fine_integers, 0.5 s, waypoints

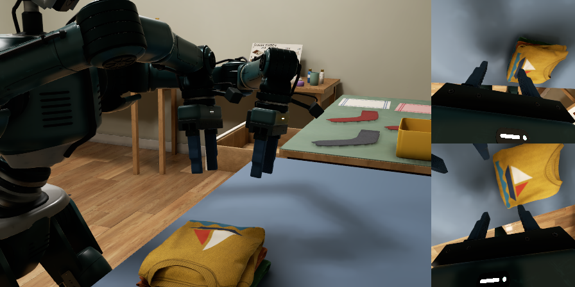R 363 88 975, 17 -18 -97, -2 -98 18, 61. L 471 129 971, -7 -17 -98, 0 -99 17, 65. Base. Camera 749 -758 1262, -38 89 -25, 92 40 1
36268,8772,97461,29504,-28,2625,6112,47050,12854,97071,29686,-43,-1037,6523,0,0,0

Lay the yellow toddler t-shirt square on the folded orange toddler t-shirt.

33157,5363,100812,30234,-60,2047,11000,45284,18137,100071,30455,-55,-537,11000,1,13,0
